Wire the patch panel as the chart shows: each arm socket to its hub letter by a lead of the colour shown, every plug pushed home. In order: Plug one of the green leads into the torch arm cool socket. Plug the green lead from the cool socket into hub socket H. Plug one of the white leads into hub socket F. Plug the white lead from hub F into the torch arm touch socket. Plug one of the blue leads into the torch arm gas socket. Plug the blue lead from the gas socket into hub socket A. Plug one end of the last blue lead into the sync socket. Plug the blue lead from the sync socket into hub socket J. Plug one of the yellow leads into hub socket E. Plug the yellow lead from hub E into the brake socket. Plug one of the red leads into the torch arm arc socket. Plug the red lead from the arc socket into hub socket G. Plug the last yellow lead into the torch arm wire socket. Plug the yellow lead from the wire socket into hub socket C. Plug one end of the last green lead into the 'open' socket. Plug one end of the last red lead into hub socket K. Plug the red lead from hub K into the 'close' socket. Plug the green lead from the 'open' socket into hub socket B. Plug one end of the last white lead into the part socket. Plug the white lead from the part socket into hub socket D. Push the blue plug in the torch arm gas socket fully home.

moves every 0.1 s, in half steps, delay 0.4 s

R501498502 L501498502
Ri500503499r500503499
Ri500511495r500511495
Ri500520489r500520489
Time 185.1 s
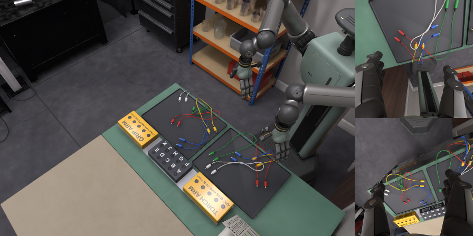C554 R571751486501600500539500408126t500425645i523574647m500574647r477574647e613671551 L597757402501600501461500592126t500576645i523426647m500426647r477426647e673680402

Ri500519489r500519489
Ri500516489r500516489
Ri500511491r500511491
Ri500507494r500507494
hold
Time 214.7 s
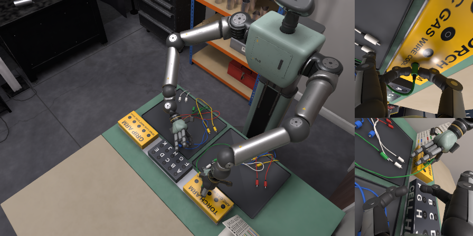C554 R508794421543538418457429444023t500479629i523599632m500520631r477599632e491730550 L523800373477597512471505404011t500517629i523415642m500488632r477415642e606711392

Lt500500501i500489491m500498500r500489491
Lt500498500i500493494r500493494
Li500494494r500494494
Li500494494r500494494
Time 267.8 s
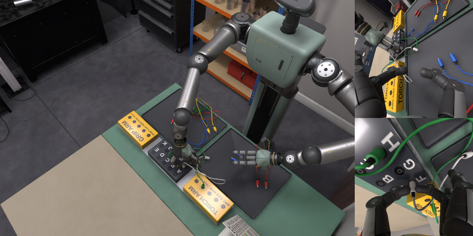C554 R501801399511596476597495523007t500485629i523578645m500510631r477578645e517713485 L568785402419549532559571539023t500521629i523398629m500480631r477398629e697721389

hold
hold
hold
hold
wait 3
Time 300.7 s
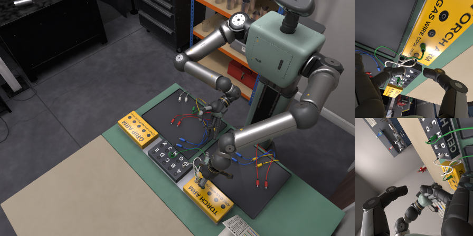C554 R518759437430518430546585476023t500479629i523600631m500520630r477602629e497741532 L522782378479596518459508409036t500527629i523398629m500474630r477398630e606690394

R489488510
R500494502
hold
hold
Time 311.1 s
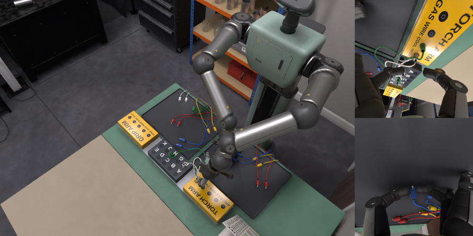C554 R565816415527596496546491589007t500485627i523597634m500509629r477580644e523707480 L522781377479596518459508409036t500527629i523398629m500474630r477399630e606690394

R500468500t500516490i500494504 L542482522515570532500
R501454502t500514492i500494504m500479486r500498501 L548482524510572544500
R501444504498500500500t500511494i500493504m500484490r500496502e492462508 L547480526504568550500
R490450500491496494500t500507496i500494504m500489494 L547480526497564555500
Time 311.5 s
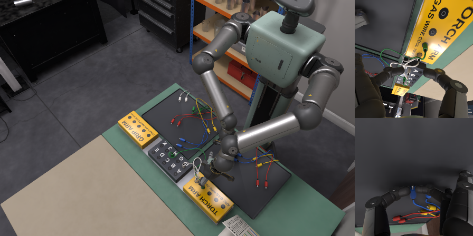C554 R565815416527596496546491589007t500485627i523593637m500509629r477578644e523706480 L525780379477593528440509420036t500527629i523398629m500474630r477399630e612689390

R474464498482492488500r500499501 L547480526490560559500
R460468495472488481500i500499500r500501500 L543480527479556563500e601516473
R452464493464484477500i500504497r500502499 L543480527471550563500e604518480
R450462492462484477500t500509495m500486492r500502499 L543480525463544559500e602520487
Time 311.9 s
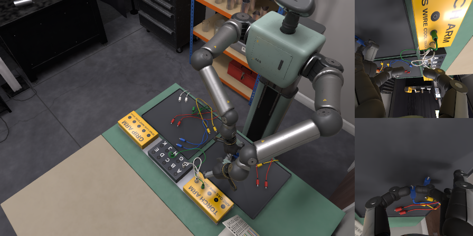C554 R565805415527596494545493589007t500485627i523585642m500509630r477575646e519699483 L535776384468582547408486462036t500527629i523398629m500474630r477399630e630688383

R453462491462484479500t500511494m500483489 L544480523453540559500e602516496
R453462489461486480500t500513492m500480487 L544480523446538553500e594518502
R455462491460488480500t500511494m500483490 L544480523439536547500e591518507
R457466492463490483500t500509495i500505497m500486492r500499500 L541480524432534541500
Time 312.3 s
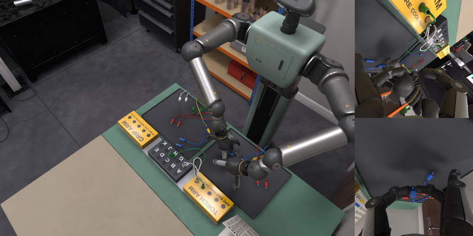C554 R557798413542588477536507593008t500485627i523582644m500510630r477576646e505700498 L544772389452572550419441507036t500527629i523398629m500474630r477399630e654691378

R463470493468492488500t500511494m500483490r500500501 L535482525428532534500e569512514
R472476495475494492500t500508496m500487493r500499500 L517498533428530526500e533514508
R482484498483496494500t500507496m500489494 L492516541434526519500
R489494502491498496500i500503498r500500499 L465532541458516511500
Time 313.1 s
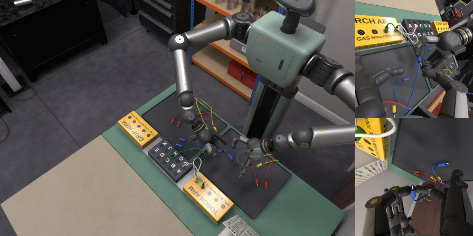C554 R542785408562560450528543586008t500485628i523586642m500510630r477575646e494708516 L555769400429568515481461590036t500527629i523398629m500474630r477399630e676696380

hold
hold
hold
hold
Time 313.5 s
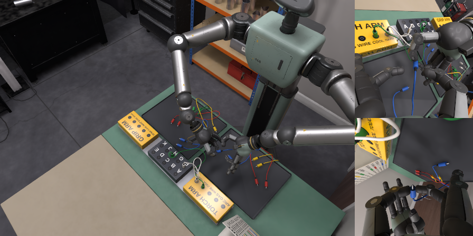C554 R541785408563560450528543586008t500485628i523586642m500510630r477577645e494708517 L546776405429569514482464591036t500527629i523398629m500474630r477399630e665697378

hold
L500500502
L498500501
hold
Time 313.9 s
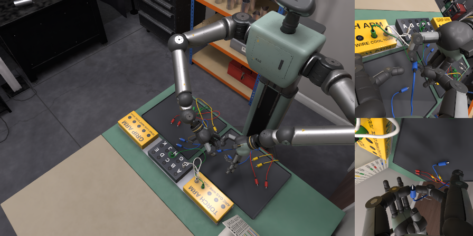C554 R541785408562560450528543586008t500485628i523586642m500510630r477577645e494708517 L546776405428569514482463591036t500527629i523398629m500474630r477399630e665697378

hold
hold
hold
hold
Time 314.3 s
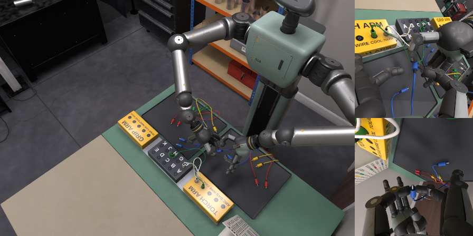C554 R541785408562560450528543586008t500485628i523586642m500510630r477577645e494708517 L545776405429569514482463591036t500527629i523398629m500474630r477399630e665697378

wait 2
L497506505500502498500t500497500m500503500
L491516510503504497500t500495500m500505500
L489522512503506497500
L489520510501504496500m500505500
L492514506500502498500t500497500m500505500
L497506505m500505500
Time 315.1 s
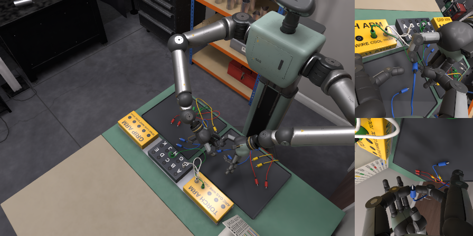C554 R541785408562560450528543586008t500485628i523586642m500510630r477577645e494708517 L545777405429569514483463591035t500527629i523398629m500475630r477399630e664697378

Lt500497499m500505500
L501498502t500496499m500505500
Lt500496500m500505500
L500500502t500496500m500505500
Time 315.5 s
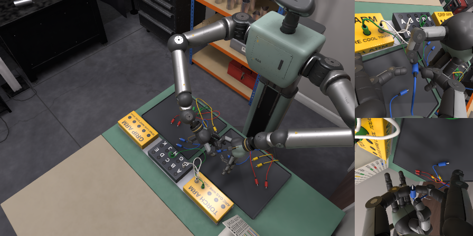C554 R541785408562560450528543586008t500485628i523586642m500510630r477577645e494708517 L542782407431570518485462591023t500522629i523398629m500481630r477399630e659699377

Lt500496500m500505500
Lt500501500m500505500
Lt500497498i500501501m500505497r500499499
Lt500490493i500504503m500515489r500502501
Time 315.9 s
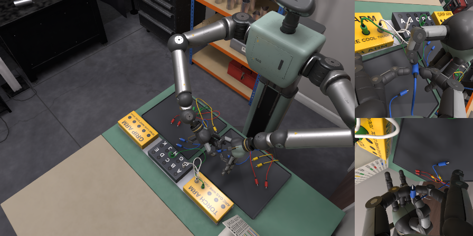C554 R541785408562560450528543586008t500485628i523586642m500510630r477577645e494708517 L543782407431570518485462591014t500519629i523398629m500487630r477399630e659699377

Lt500483489i500506505m500523481r500505504
Lt500482489i500506505m500525480r500507505
Lt500482489i500506505m500526480r500505504
Li500507505m500527479r500503502
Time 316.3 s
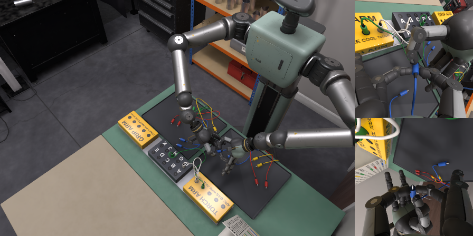C554 R541785408562560450528543586008t500485628i523586642m500510630r477577645e494708517 L542782407431570518485462591010t500518629i523398629m500490630r477399631e659699377

Li500507504r500501501
Li500507504r500501501
Li500507504r500502501
L503496503i500506504r500501501
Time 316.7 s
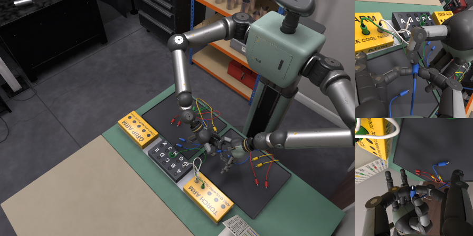C554 R541785408562560450528543586008t500485628i523586642m500510630r477577645e494708517 L542782407431570517485462591008t500516628i523405635m500490630r477409639e659699377

Li500506503
L501498504i500506503
Rt500510494m500486492r500501500 Li500506503
Rt500509494r500500501
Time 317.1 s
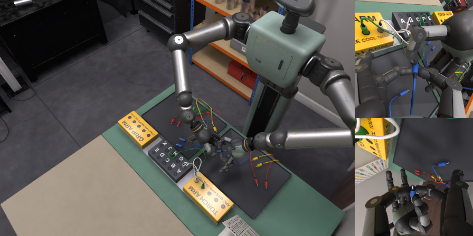C554 R541785408562560450528543586008t500485628i523586642m500510630r477577645e494708517 L542782407431570517484462591008t500516628i523414641m500490630r477413641e659699377

Rt500505497i500501499m500493496
Rt500499500i500501500m500499500r500499500
R501498502m500501500
Rt500499500i500501499 L501496502
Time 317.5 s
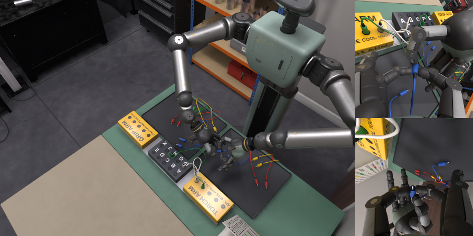C554 R541785408562560450528543586008t500485628i523586642m500510630r477577645e494708517 L543782407431570517484462591008t500516629i523421644m500490630r477412641e659699377

Rt500499500
Rt500498500m500501500r500502499
Rt500494501i500503499m500506500r500506497
Rt500492501i500510493m500509499r500513494
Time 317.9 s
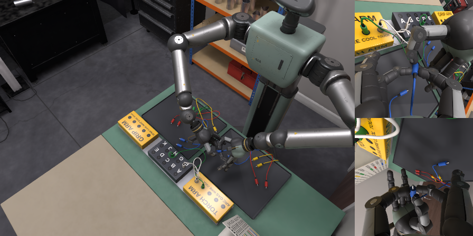C554 R541785408562560450528543586011t500484628i523586642m500512631r477576645e494708517 L543782407431570517484462591008t500516628i523423645m500490630r477412641e659699377

Rt500495501i500510493m500507500r500518490
Rt500499501i500509493m500503500
Rt500502500r500511492
Rt500502500m500499500r500508494
Ri500504497r500506495
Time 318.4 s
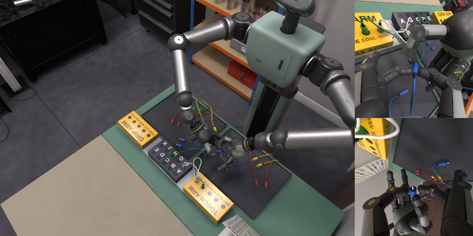C554 R541785408562560450528543586023t500478628i523591639m500518630r477586641e494708517 L543782407431570518485462591008t500516628i523423645m500490630r477412641e659699377

L501500502m500528477r500499499
Ri500504496
Ri500504497r500501499
R497496505
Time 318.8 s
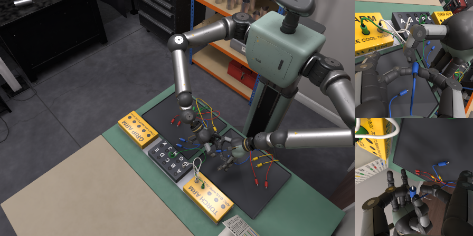C554 R541785408562560450528543586023t500479628i523597634m500520631r477601631e494708517 L543782407431570518485462591008t500516628i523423645m500490630r477412641e659699377

R489492510
R473484518 L505494503
R456474529 L518488502
R460474529 L518486494507492496500
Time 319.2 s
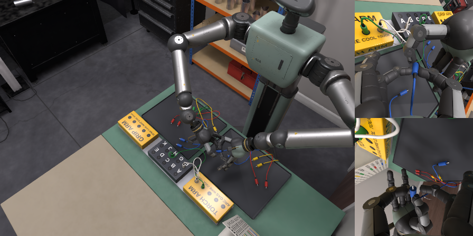C554 R541785408562560450528543586023t500479629i523601630m500519630r477602629e494708517 L543782407431570518485462591008t500516628i523423645m500490630r477415643e659699377

R482486516 L507492481522478487500e494488501
L496500464534464479500e475488500
R500500500 L491504453541452475500e471492499
L490504448546444472500e469496499
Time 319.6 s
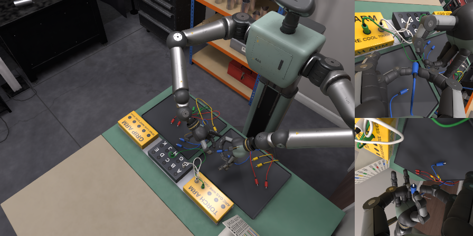C554 R534781412562560449528543586023t500479629i523602629m500519630r477602629e492705523 L545781407431570517484462591008t500516628i523423645m500490630r477416643e663698377

L490502448544442471500e465494500
R501498504 L490500448542440471500
L491500451542440471500
L489500450540438471500
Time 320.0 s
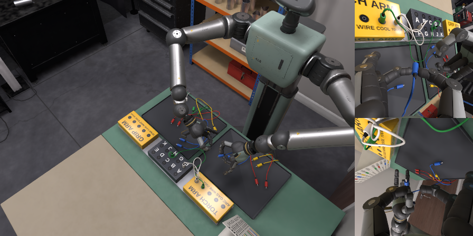C554 R533780413562560450528543586023t500479629i523602629m500519630r477602629e492705523 L544781398438576517451445568008t500516628i523423645m500490630r477416643e658696377

L490502446536436470500
L490502448534434471500
L489502450531434473500
L489502450529434472500
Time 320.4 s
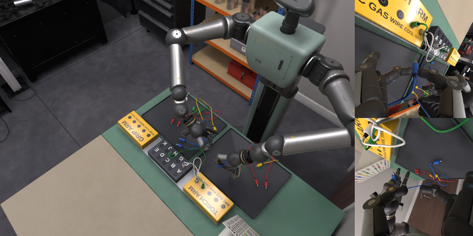C554 R533780413562560450528543586023t500479629i523602629m500519630r477602629e492705523 L542782386448584518418445518008t500516628i523423645m500490630r477416643e650696378

L490500448527432472500
L490502448525430471500
L490506448523430471500t500481488
L492518455518438476500
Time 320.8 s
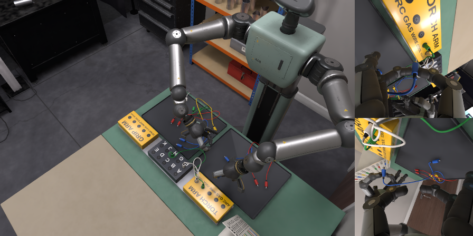C554 R533780413562560450528543586023t500479629i523602629m500519630r477602629e492705523 L540783374459590517413467463008t500516628i523423645m500490630r477416643e639697379

L493534468510454482500
L498544481507470487500
L500540490504482493500
L501526496500492498500
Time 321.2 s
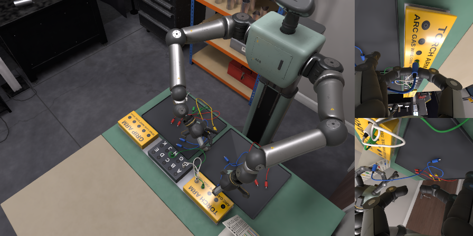C554 R533780413562560450528543586023t500479629i523602629m500519630r477602629e492705523 L537784362470594516441495419008t500515629i523423645m500490631r477416643e624700383

hold
L501498502498500500500
hold
hold
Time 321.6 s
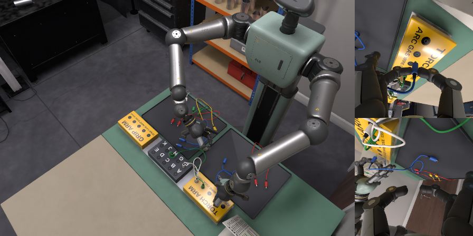C554 R533780413562560450528543586023t500479629i523602629m500519630r477602629e492705523 L536793358475596516459504409008t500515629i523423645m500490631r477416643e617705386

hold
L503498503
hold
L504502501
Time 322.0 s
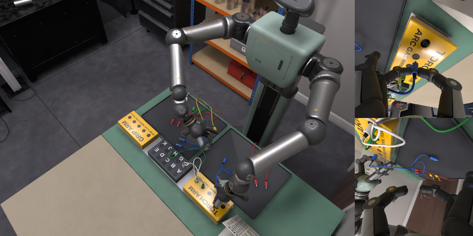C554 R533780413562560450528543586023t500479629i523602629m500519630r477602629e492705523 L536794358475596515459504409008t500515629i523423645m500490631r477416643e617705386

L506510501500500498500
L505514503
L503514503
L501512502
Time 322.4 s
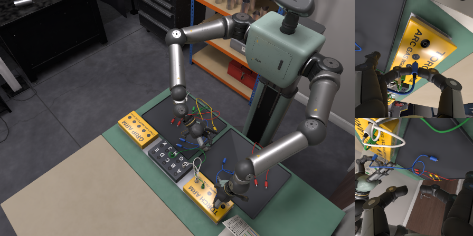C554 R533780413562560450528543586023t500479629i523602629m500519630r477602629e492705523 L536794358475596515459504409008t500515629i523423645m500490631r477416643e617705386

L501508504
L501506504
L501508502
L503508503
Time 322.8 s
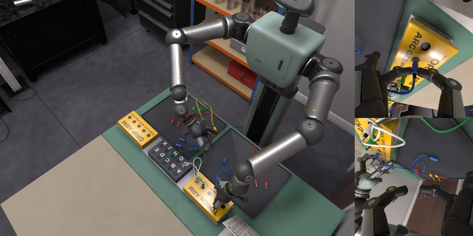C554 R533780413562560450528543586023t500479629i523602629m500519630r477602629e492705523 L537797357476596515459505409008t500515629i523423645m500490631r477416643e615707387

hold
hold
L501512502
L501518502
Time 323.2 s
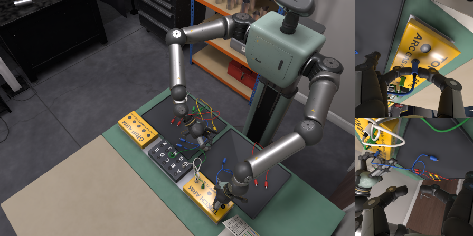C554 R533780413562560450528543586023t500479629i523602629m500519630r477602629e492705523 L537798357476596515459504409008t500515629i523423645m500490631r477416643e615708387

L503522503
L505524503
L505526503
L503516503
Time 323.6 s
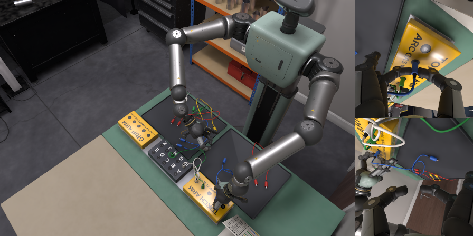C554 R533780413562560450528543586023t500479629i523602629m500519630r477602629e492705523 L537799357476596515459504409008t500515628i523423645m500490631r477416643e615708387

L503508503
L503500503
L503498503
hold
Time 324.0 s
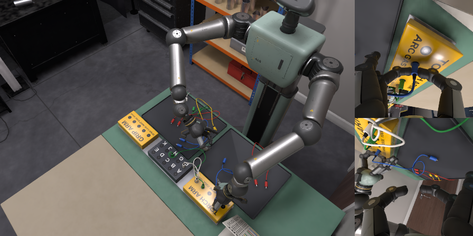C554 R533780413562560450528543586023t500479629i523602629m500519630r477602629e492705523 L536800357476596515459504409008t500515628i523423645m500489630r477416643e614709387

hold
hold
L503498503
hold
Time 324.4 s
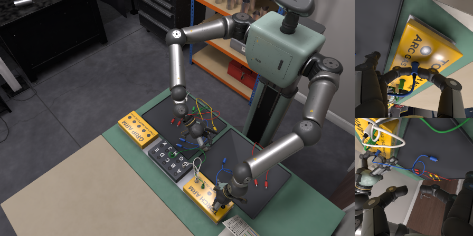C554 R533780413562560450528543586023t500479629i523602629m500519630r477602629e492705523 L537800357476596515459505409008t500515628i523423645m500489631r477416643e614709387

L505498503
hold
hold
Lt500486491m500524484r500497498
Lt500495497m500509495r500499499
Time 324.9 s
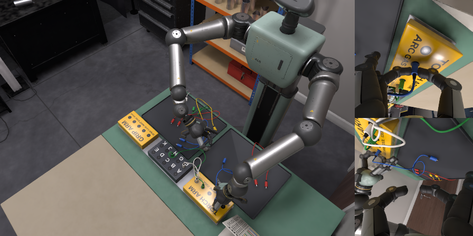C554 R533780413562560450528543586023t500479629i523602629m500519630r477602629e492705523 L537800357476596515459505409008t500515628i523423645m500490631r477416643e615709387

Lt500501500m500501500r500499500
Lm500499500
Lt500501500r500498499
Lm500499500
Lt500503500i500495498m500496500r500497498
Lt500507500i500489494m500491499r500492495
Lt500511501i500486492m500489499r500493496
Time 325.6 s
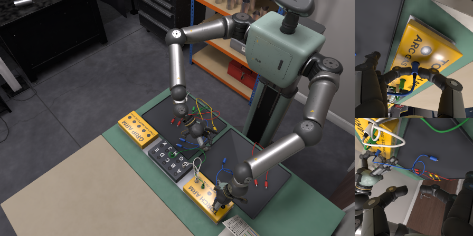C554 R533780413562560450528543586023t500479629i523602629m500519630r477602629e492705523 L537800357476596515459505409011t500517629i523423645m500488631r477416643e615708387

Lt500510500i500486492m500489499r500489492
Lt500506500i500488492m500493500r500493495
Lt500502500i500490492r500492494
Li500496496r500493494
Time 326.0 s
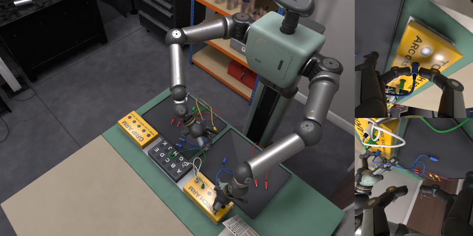C554 R533780413562560450528543586023t500479629i523602629m500519630r477602629e492705523 L537800357476596515459505409021t500521629i523416642m500483631r477412641e615709387

Li500496497
Lr500496496
hold
Li500496496
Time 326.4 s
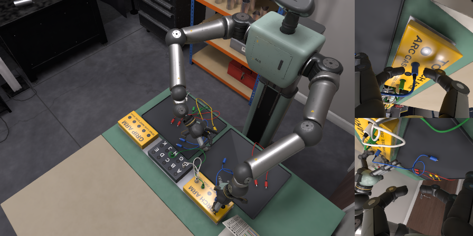C554 R533780413562560450528543586023t500479629i523602629m500519630r477602629e492705523 L537800357476596515459505409036t500528629i523403634m500474630r477402634e615709387

Li500496496r500498498
L503498503
L506492501i500498498
L510484500r500497498
L517466498
L524444493r500496496e516464492
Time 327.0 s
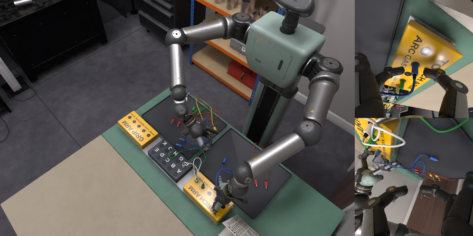C554 R533780413562560450528543586023t500479629i523602629m500519630r477602629e492705523 L537800357476596515459505409036t500528629i523401632m500474630r477402633e615709387

L529422492i500495496r500497497
L530410495
L537428507489506502500
L545450519476510505500i500497497
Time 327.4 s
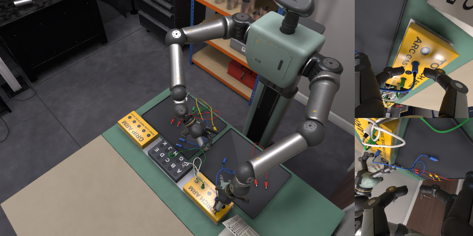C554 R533780413562560450528543586023t500479629i523602629m500519630r477602629e492705523 L539795356476596515459504409036t500528629i523402634m500474630r477400632e619704385

L551460527470512505500
L551460529468512505500i500498498
L540468524475510502500i500497497
L525478516484506500500
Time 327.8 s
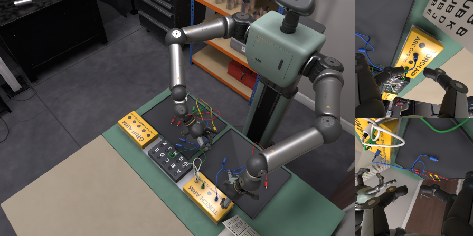C554 R533780413563560450528543586023t500479629i523602629m500519630r477602629e492704523 L547779356475596510457498410036t500528629i523399631m500474630r477398629e634694380

L510490509
L503496503
hold
hold
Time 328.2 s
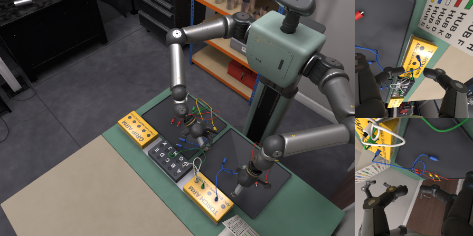C554 R533780413562560450528543586023t500479629i523602629m500519630r477602629e492704523 L556772360472596491450478416036t500528629i523400631m500474630r477398629e649690379

B500499501
B499492508
B497478520
B495463534
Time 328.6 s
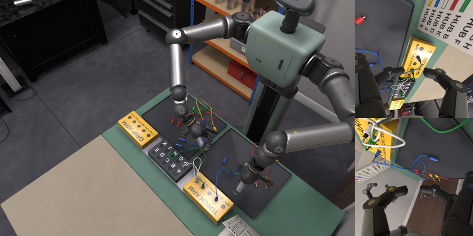C554 R533780413562560450528543586023t500479629i523602629m500519630r477602629e492705523 L557771360473596490450477417036t500528629i523400631m500474630r477398629e649690379

B493452544
B493446549
B493444551
B494447549
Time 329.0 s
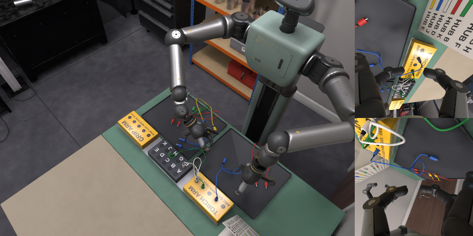C554 R535780413564560453524543587023t500479629i523602629m500519630r477602629e487704522 L561772361473596489453477414036t500528629i523400631m500474630r477398629e652690387

L503504495500500500500 B494456542
B496468531
B498483517
hold
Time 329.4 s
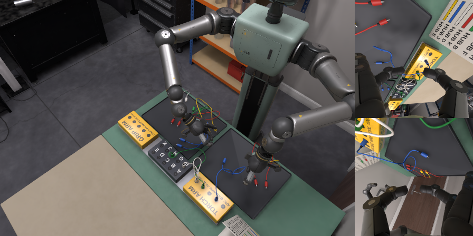C554 R536780421571559462511543589023t500479629i523602629m500519630r477602629e473705520 L569770374475596485467477409036t500528629i523400631m500474630r477398629e657690412

hold
hold
hold
hold
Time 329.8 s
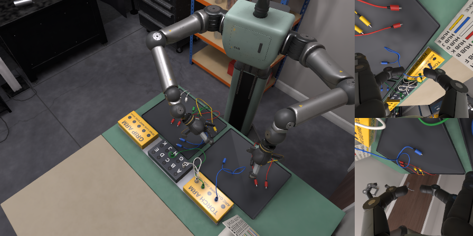C554 R536780424574559468504543590023t500479629i523602629m500519630r477602629e468705518 L573771379477596482474476406036t500528629i523400631m500474630r477398629e658690421

hold
hold
hold
hold
